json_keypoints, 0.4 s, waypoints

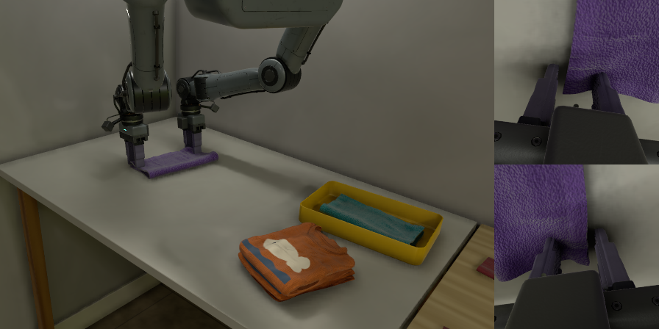R 462 -110 17, -13 -1 -99, 99 7 -13, 40. L 449 101 17, -13 -1 -99, -99 -7 13, 40. Base. Camera -808 628 612, 73 -56 -40, -59 -81 6
{"right": {"points": [476.7, -109.5, 135.7, 432.0, -112.2, 20.5, 491.2, -108.2, 12.9]}, "left": {"points": [464.6, 102.1, 135.8, 419.6, 99.3, 20.6, 479.2, 103.3, 13.0]}, "base": [0.0, 0.0, 0.000]}

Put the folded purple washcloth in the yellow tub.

{"right": {"points": [472.8, -109.9, 133.9, 430.2, -112.4, 18.5, 484.4, -108.7, 11.4]}, "left": {"points": [460.1, 101.7, 133.1, 417.6, 99.4, 17.7, 471.2, 103.1, 10.6]}, "base": [-0.2, 0.1, 0.000]}
